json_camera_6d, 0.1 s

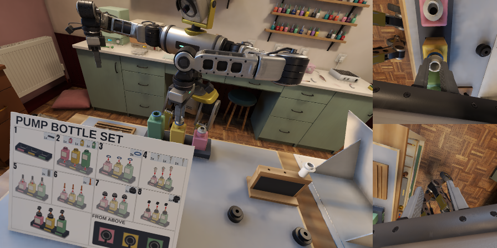R -413 -289 790, -11 78 62, -37 -61 70, 45. L -24 -28 619, -11 77 62, -39 54 -74, 20. Base. Camera 533, 11 -78 -62
{"right": {"position": [-0.413, -0.289, 0.790], "rotation": [-0.921, 0.153, -0.357, -0.373, -0.609, 0.701], "gripper": 0.045}, "left": {"position": [-0.024, -0.028, 0.619], "rotation": [0.914, 0.323, -0.247, -0.392, 0.543, -0.742], "gripper": 0.020}, "base": [0.000, 0.000, 0.000]}

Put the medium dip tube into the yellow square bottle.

{"right": {"position": [-0.413, -0.289, 0.790], "rotation": [-0.921, 0.153, -0.357, -0.373, -0.609, 0.701], "gripper": 0.045}, "left": {"position": [-0.024, -0.024, 0.623], "rotation": [0.914, 0.323, -0.247, -0.392, 0.543, -0.742], "gripper": 0.018}, "base": [0.000, 0.000, 0.000]}
